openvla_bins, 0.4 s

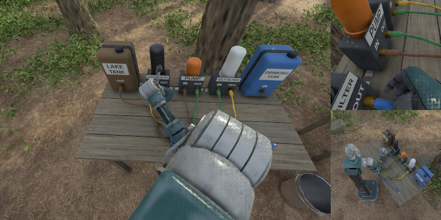R -6 -114 784, -21 -19 96, 93 26 25, 25, tips 15 19 125, 15 75 125, 6 43 74, -10 40 66, -21 39 59. Base. Head -53 56. Camera 1460, 0 -56 -83

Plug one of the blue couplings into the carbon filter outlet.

126 139 126 142 131 130 65 128 128 128 128 128 128 128 128 128 128 128 128 128 128 128 128 128 128 128 128
